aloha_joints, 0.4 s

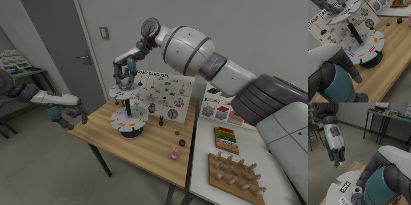R joints 125 -3 -69 71 117 -84 -16, 608 328 292, -39 -8 -92, -18 98 -1, 6, tips 23 39 153, 24 75 155, 9 56 78. L joints 99 122 -66 137 111 -45 -11, 419 462 169, -3 -6 -100, -91 41 0, 14, tips 22 -34 153, 23 -82 155, 9 -54 93. Torso joints 291. Base. Head 22 35. Camera 256 34 498, 76 31 -57, 38 -92 0
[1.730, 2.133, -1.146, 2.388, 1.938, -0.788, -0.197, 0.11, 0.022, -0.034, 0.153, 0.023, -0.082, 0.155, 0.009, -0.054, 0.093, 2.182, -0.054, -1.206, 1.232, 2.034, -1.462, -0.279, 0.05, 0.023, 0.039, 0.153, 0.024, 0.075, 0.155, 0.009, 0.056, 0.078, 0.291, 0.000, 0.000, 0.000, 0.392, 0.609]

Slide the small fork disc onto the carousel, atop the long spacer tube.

[1.730, 2.133, -1.148, 2.388, 1.939, -0.787, -0.198, 0.12, 0.022, -0.034, 0.153, 0.023, -0.082, 0.155, 0.009, -0.054, 0.093, 2.204, -0.072, -1.252, 1.161, 2.137, -1.489, -0.326, 0.00, 0.025, 0.061, 0.146, 0.027, 0.054, 0.147, 0.009, 0.055, 0.079, 0.292, 0.000, 0.000, 0.000, 0.392, 0.609]
